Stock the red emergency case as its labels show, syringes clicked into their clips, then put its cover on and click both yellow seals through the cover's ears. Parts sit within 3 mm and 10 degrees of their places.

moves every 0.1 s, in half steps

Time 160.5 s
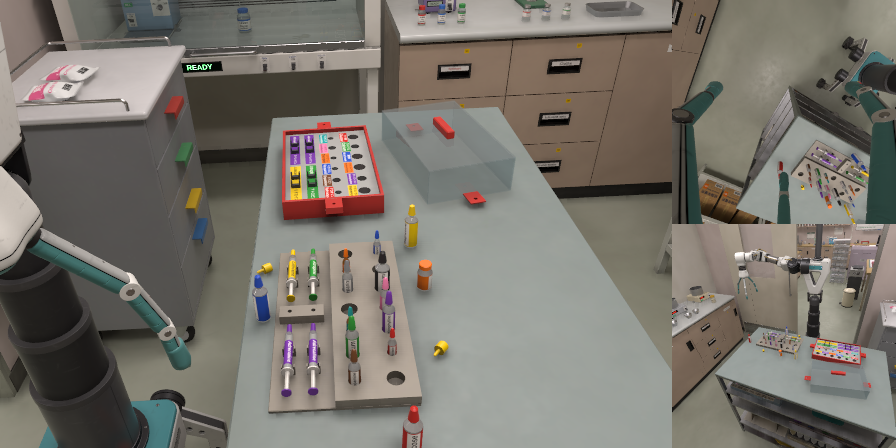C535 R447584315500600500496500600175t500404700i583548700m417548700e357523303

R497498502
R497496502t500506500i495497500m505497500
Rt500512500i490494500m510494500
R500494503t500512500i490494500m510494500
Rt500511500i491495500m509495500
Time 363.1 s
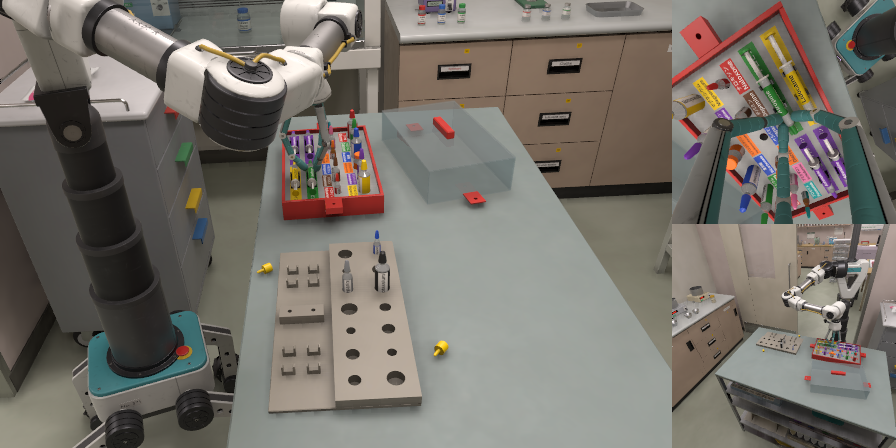C535 R485645514500600501444499583009t500492700i515509700m493503699e468573426

hold
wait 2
R495492504t500505498
Rt500501498i497498498m500501499
R495492504t500495499i499499499m495505500
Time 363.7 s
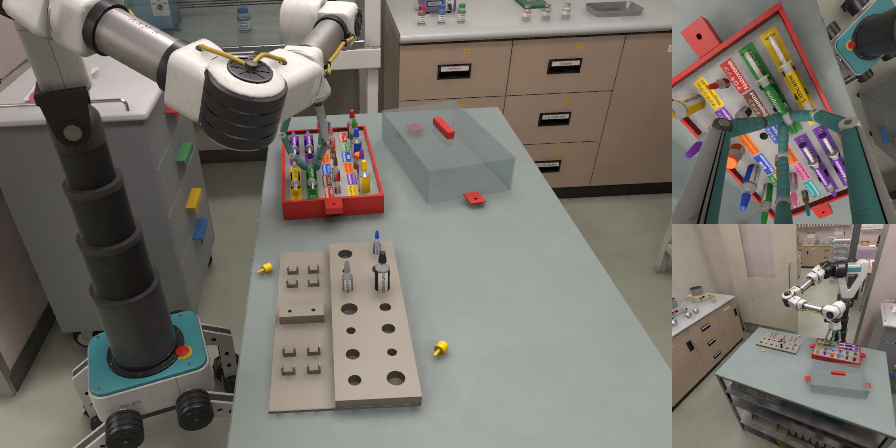C535 R485644514500600501444499583008t500492700i514508700m494502699e468572426

R496488501t500490500i501501500m491507501
R497470500t500490500i502501500m492506501
R500448497t500494500
R506424482t500499500m498501500e504462482
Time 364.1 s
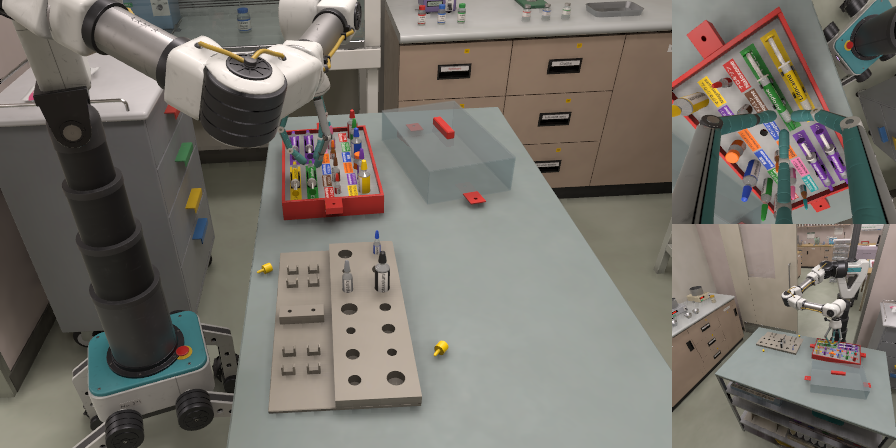C535 R485640514500600501444499583024t500481699i515509699m485509700e468571426

R516414462e496450462
R530434431500502500500
R542462404
R548488386
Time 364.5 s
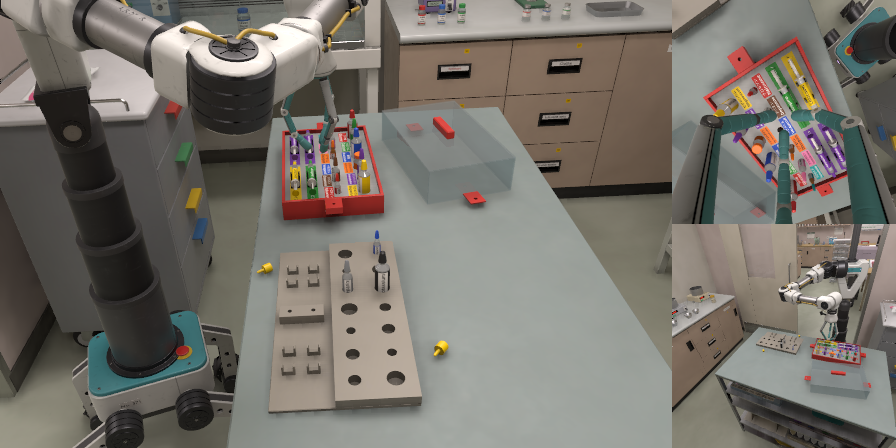C535 R489629504500600501445499583024t500482699i516509699m484509700e466563418

R550496379498502501500
R553498380
R551498381
R551500381499502498500
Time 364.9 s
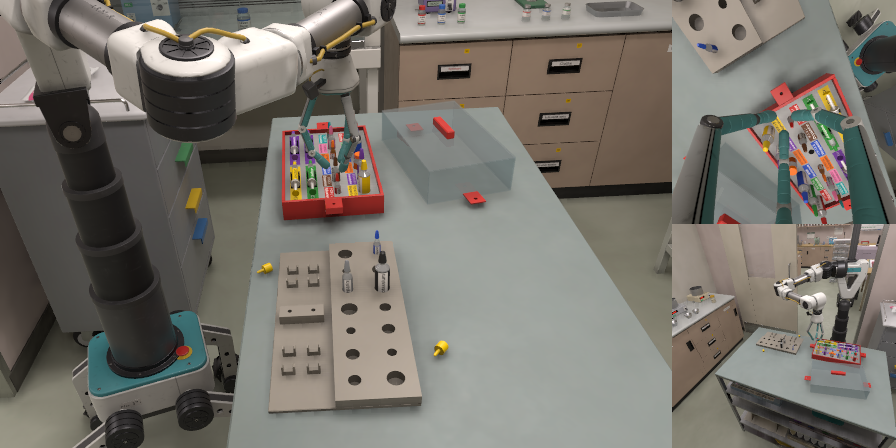C535 R499629483499600501445499584024t500482700i516509699m484509700e456558405

R551498381499502498500
R551496381
R550500382
R548512389499502498500
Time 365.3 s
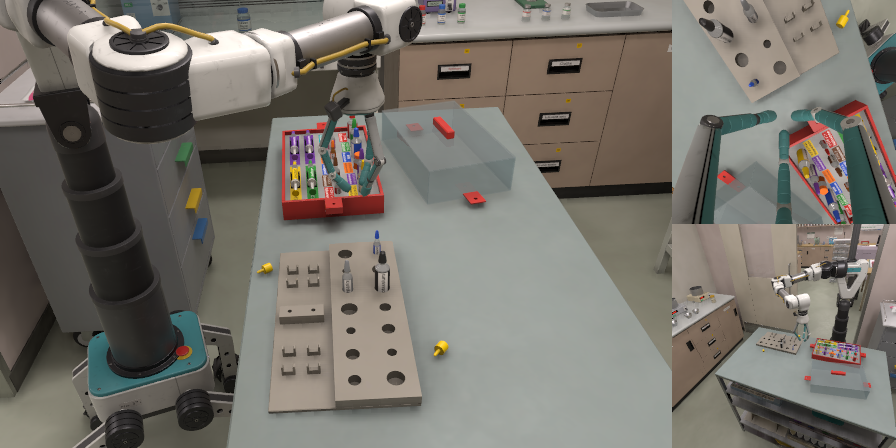C535 R508629462499600501446499584024t500482700i516509699m484509700e448554396

R542526404
R526540436
R511550469
R501538492
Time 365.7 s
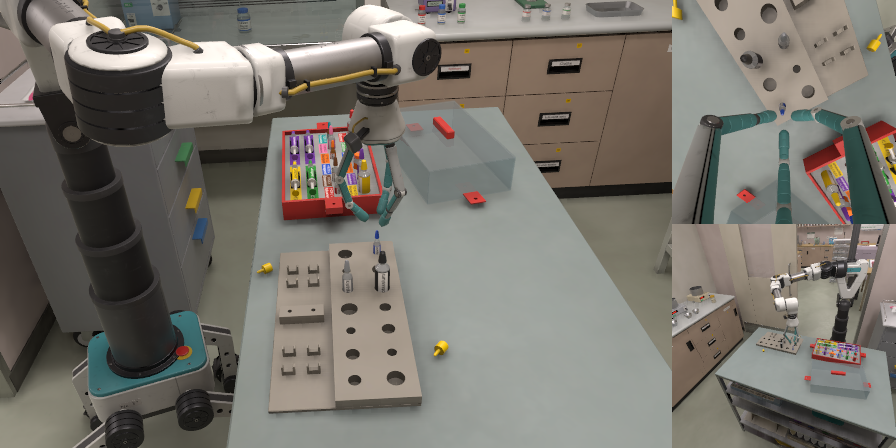C535 R514635449500600501447499585024t500482700i516509699m484509700e444553393

hold
hold
hold
R497518502
